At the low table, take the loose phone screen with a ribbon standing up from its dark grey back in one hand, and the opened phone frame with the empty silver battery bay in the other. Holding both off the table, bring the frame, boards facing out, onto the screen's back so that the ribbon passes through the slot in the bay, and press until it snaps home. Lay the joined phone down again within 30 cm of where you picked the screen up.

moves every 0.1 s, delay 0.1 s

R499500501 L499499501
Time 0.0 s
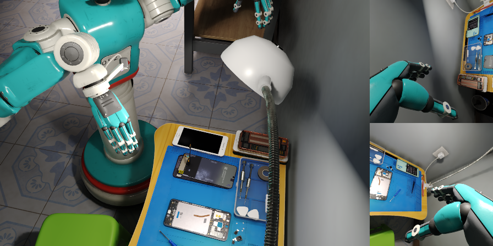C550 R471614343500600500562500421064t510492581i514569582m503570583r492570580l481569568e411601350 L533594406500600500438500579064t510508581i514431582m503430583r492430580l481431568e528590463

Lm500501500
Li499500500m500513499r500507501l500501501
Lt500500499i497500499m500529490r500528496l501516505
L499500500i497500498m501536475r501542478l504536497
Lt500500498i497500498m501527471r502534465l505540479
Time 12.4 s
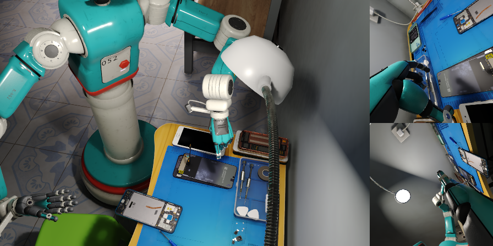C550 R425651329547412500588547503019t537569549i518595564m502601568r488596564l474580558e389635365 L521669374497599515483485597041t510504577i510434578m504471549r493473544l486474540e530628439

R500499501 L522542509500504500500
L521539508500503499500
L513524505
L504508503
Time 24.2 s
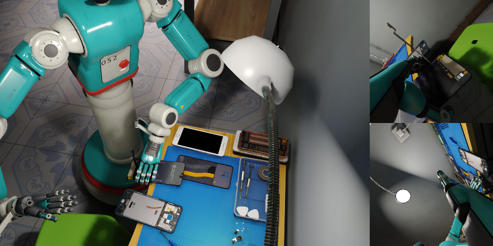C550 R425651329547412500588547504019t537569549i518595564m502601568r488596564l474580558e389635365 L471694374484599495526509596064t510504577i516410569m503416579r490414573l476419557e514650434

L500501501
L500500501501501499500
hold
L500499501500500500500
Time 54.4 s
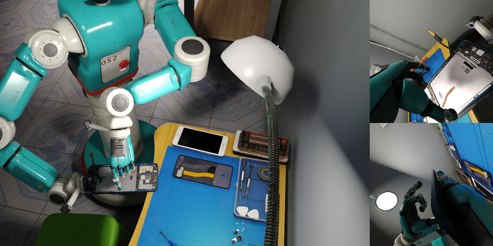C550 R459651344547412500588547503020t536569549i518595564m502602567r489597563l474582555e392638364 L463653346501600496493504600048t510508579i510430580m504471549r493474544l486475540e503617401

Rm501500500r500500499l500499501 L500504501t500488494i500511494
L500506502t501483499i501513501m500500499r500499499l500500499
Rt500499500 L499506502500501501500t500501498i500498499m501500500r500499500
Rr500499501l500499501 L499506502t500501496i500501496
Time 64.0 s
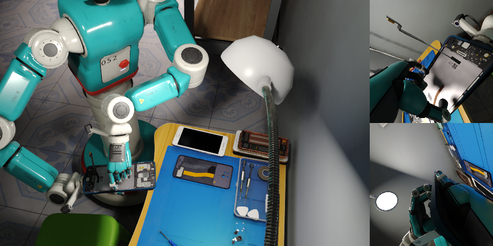C550 R459651344547412500588547503021t537568550i518596563m503602567r488597563l473583554e392638364 L461659347500600497500503600030t510496573i510442572m504471549r494473543l486475539e502623401

Rl500500499 L500499502t500506503i500493505
Rr500499501l500499501 L500497503t502508504
L500496503499501500500
Rt499500500r500499501l500500501 L500495503t500503502
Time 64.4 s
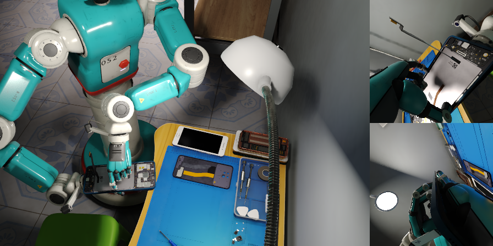C550 R459651344547412500588547503021t537568549i518596563m503602567r488596564l473582556e392638364 L461658347500600497500503600040t512503576i510435577m504471549r494473543l486475539e502623402

L500495504
L500495504t498500501
L500495504499500499500
Rt501500499l500499501 L500496503
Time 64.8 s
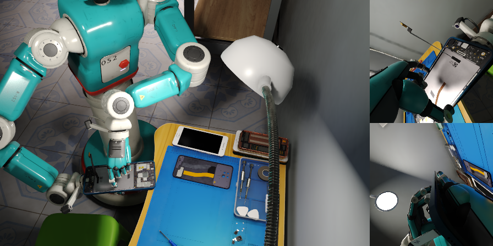C550 R459651344547412500588547503021t536568549i518596563m503602567r488596564l473582555e392638364 L461657348500600497501503600041t510504577i510434577m504471549r494473543l486475539e503622402

Rr500499501 L499496503
Rt502500499 L499495504
Rt502500500 L500496503499501500500
L500498502
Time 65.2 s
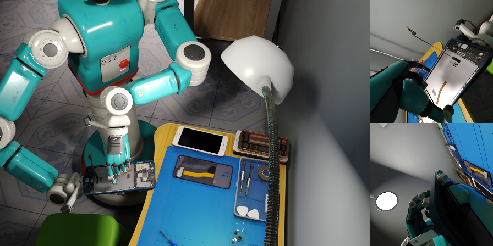C550 R459651344547412500588547503021t538568548i518596563m503601567r488596564l474581556e392638364 L461655349501600495501505600041t510504577i510434577m504471549r494473543l486475539e503621402

Rt499500500
Rt497501500r500499501
hold
Rt498501501 Li501502502m500503502r500503502l501502502
Rr500499501 Li504503504m500502507r500502507l501501507
Rt499500501r500499502 Li505490500m500497511r499497511l500497510
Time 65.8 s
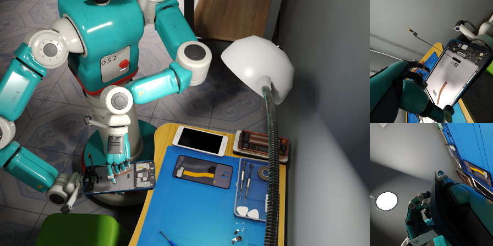C550 R459651344547412500588547503020t536569549i518596563m503601567r488596564l473581556e392638364 L461655349501600495501505600040t510504577i511435578m504473550r494475545l486476540e503621402

Li504487498m499492514r499494513l499495511
Li502486496m499489513r499492513l498493511
Rr500499501 Li501489496m499487512r499489512l499491510
Li501491496m500484510r500487511l499489509
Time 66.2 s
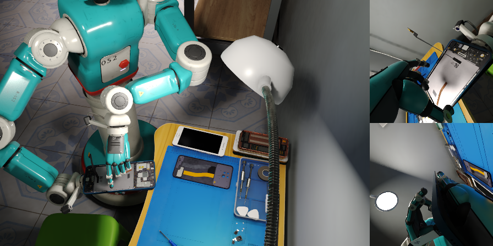C550 R459651344547412500588547503020t535569550i518596563m503601567r488596565l473581556e392638364 L461655349501600495501505600051t510504577i515421577m503465567r492469561l485470555e503621402

Lm500482508r500484509l499487507
Rt501500500 Lm500480505r499483507l498485505
Lm500479502r499481504l497484503
Rt501500499r500501499 Lm500478499r499482502l497483501
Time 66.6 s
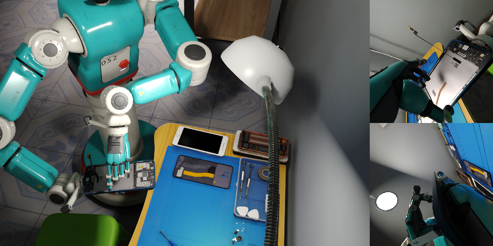C550 R459651344547412500588547503020t536569550i518596563m503601567r488594566l474581556e392638364 L461655349501600495501505600064t510504577i516415574m503442577r492449573l483454564e503621402

Rt500501499 Lm500483499r499486501l497485499
Rt501500499r500501498 Lm500488499r499490501l497489499
Rt501500500r499500499 Lm500491500r499492501l498491499
Rr499500499 Lm500492499r500493501l499493499
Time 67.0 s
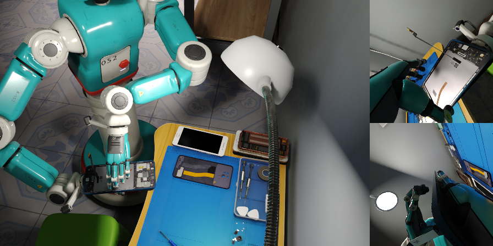C550 R459651344547412500588547503020t537569548i518596563m503601567r489595565l473581556e392638364 L461655349501600495501505600064t510504577i516415574m503421576r491431575l479436564e503621402

Lm500492499r500493500l499494499
Rt501499500r500501498 Lm500493498r500493499l499494498
Rr500501498 L500501501m500493498r500493499l498494498
Rt500500501r500501497 L500503501m500493497r499493499l498495497
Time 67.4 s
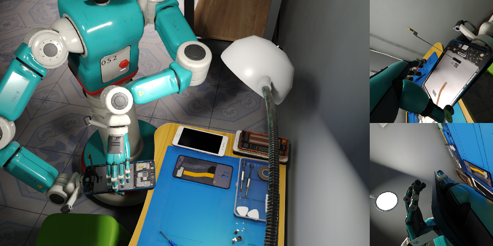C550 R459651344547412500588547503020t537569549i518596563m503601567r488595565l474581556e392638364 L461655349501600495501505600064t510504577i516415574m503412575r490423575l478428563e503621402

Rr500502496 L499504502m500494497r499494498l498495497
Rt498501501r500502496 L499504502m500494496r499494497l499495496
Rt499500500r500502495 L500504501m500495497e499499499
Rr499502495 L500504501
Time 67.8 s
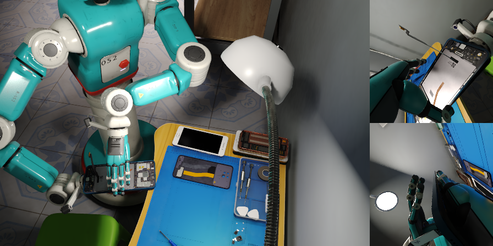C550 R459651344547412500588547503021t537568549i518596563m503601567r488596564l473581556e392638364 L460657349501600495501505600064t510504577i516415574m503403571r490415573l476421559e503622402

Rr500502497 L500502501500499499500
Rr500501499
hold
hold
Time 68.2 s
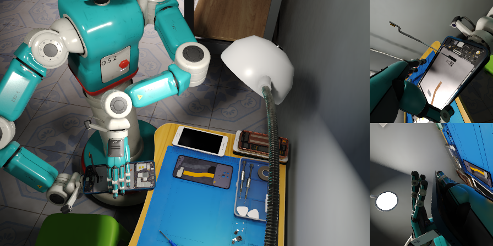C550 R459651344547412500588547503020t536569549i518596563m503602567r488597563l474581556e392638364 L460658349502600495501505600064t510504577i516415574m503400569r489412571l476420557e503622402

Rt502500500 L500501502499500501500i500498499m500498498
L499503502
L499504501
Rt499501500l501499501 L500503501m500499499
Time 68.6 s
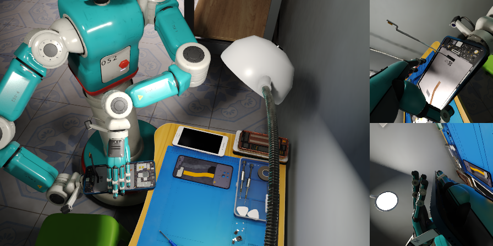C550 R459651344547412500588547503021t538568549i518596563m503602567r488598562l474581556e392638364 L460659349501600495501505600064t510504577i516414573m503399568r489412571l476420557e503623402

L501502501499500500500
L500502500
Rt497501500l500499501
Rt498501500
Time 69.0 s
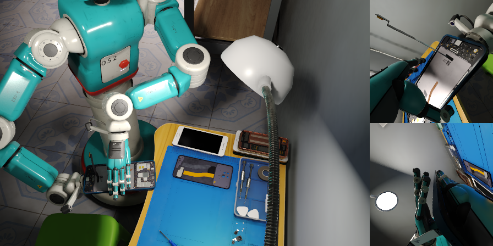C550 R459651344547412500588547503020t537568549i518596563m503602567r488598562l474581556e392638364 L460660349501600494500506600064t510504577i516414573m503398567r489412571l476420557e503624402

Rt497501500l500499502
Rt499500500
Rt500499500l500499501
Rt502499500
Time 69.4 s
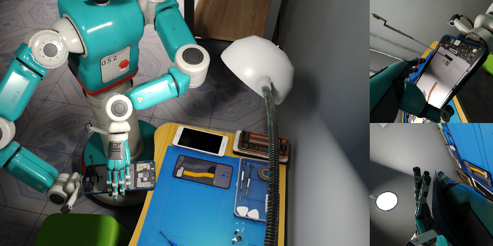C550 R459651344547412500588547503020t534569549i518596563m503602567r488598562l474581557e392638364 L460660349501600494501506600064t510504577i516414573m503398567r489412571l476420557e503624402

hold
Rt503499500
hold
Rl499501498 L501499502501500501500
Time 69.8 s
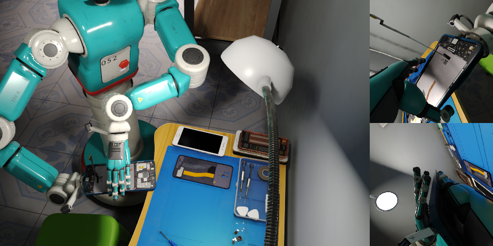C550 R459651344547412500588547503021t537568549i518596563m503602567r488598562l474579558e392638364 L460660349501600494501506600064t510504577i516414573m503398567r489412571l476420557e503624402

Rt502499500 L501498501503500502500
Rt502499500l499501498 L500498501505500503500
Rt502499500l499501497 L500498501506501503500
Rt503499500 L500498501505501503500
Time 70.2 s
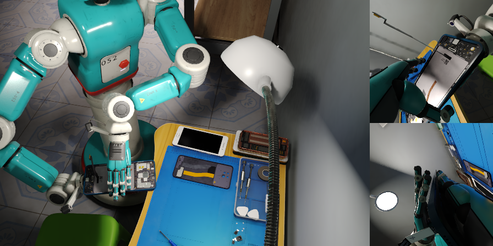C550 R459651344547412500588547503021t538568549i518596563m503602567r488598562l474580558e392638364 L460660349497600501501499600064t510504577i516414573m503398567r489412571l476420557e503623402

Rt502500500l499501497
Rl499501497
Rt499500500l500502496
Rt495502501l500502496
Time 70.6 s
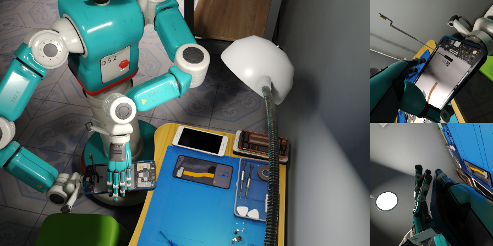C550 R459651344547412500588547503021t540567549i518596563m502602567r488598562l473581557e392638364 L460660349496600503501497600064t510504577i516414573m503398567r489412571l476420557e502623402

Rl500502495
Rt497501500l499502495
Rt498501500l499502495
Rl499502495
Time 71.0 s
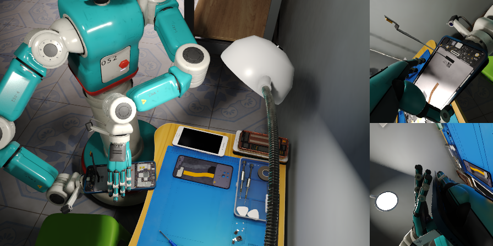C550 R459651344547412500588547503020t535569549i518596563m503602567r488598562l473583554e392638364 L460660349496600503501497600064t510504577i516414573m503398567r489412571l476420557e502623402

hold
Rt501500500m501499501l500500499
Rm500499501r500499501l501498502
hold
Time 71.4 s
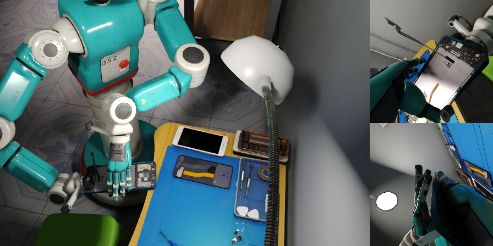C550 R459651344547412500588547503020t536569549i518596563m503602566r488597562l473583554e392638364 L460660349496600503501497600064t510504577i516414573m503398567r489412571l476420557e502623402

Rt499500500m500499501r500499501l500499502
Rt501500500r500499501
Rr500499501
hold
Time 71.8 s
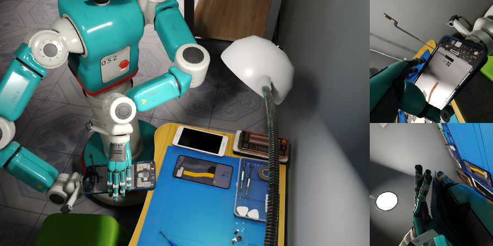C550 R459651344547412500588547503020t537569549i518596563m503601567r488596564l473582556e392638364 L460660349496600503501497600064t510504577i516414573m503398567r489412571l476420557e502623402

hold
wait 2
L501500502497500498500
Rt499500500 L501500503495499497500
Rl500499500 L501500503494499497500
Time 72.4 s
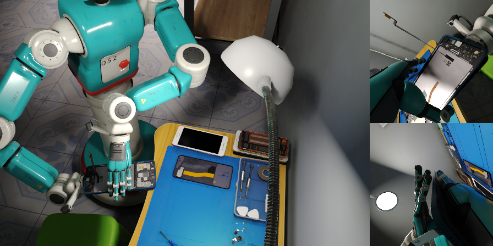C550 R459651344547412500588547503020t537569549i518596563m503601567r488596564l473582556e392638364 L460660349498600499501501600064t510504577i516414573m503398567r489412571l476420557e503623402

L500499503495500497500
Rt499500500l500500499 L500500502496500498500
Rl500499500 L501502501
hold
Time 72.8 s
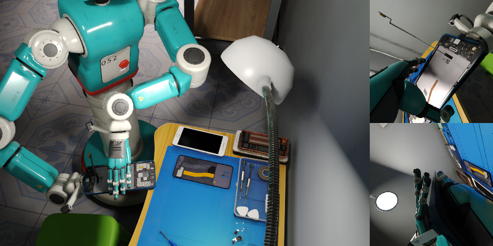C550 R459651344547412500588547503020t535569549i518596563m503601567r488596564l474581555e392638364 L460661349501600493501507600064t510504577i516414573m503398567r489412571l476420557e503624402

Rt501500500l500500501
Rt502500500l500500501
L500499501
hold
